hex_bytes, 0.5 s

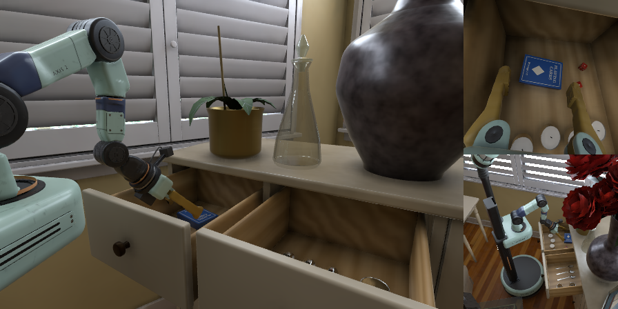R -123 274 617, 51 71 49, 69 0 -72, 100. Camera 330, 0 23 97, 100 0 0

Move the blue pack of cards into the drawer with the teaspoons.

7F98329888567FB7B4000
